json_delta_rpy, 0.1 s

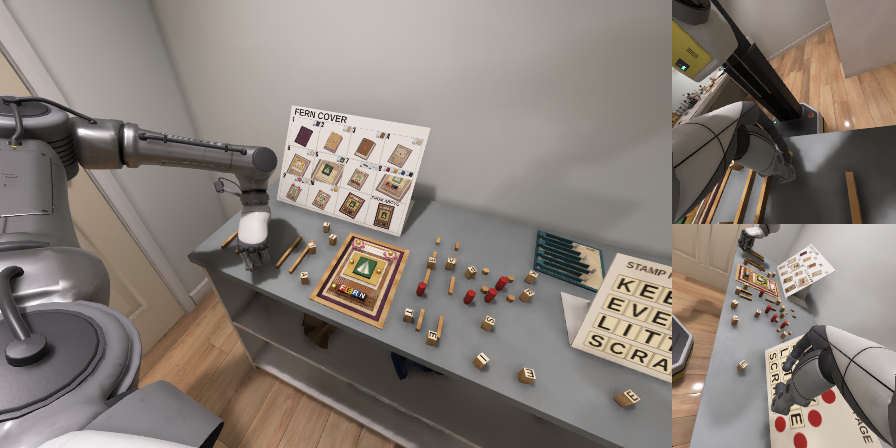R 499 -418 153, 0 0 -100, 50 87 0, 9, tips 17 33 122, 18 69 124, 7 47 80, -11 43 71. L 438 403 26, -1 -1 -100, 86 51 -1, 0, tips 18 -42 123, 19 -62 124, 7 -47 73, -11 -44 65. Base. Head 26 41. Camera 130 36 540, 68 32 -66, 43 -90 0

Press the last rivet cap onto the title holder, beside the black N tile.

{"left": {"position": {"x": -0.3, "y": -0.3, "z": 0.8}}}
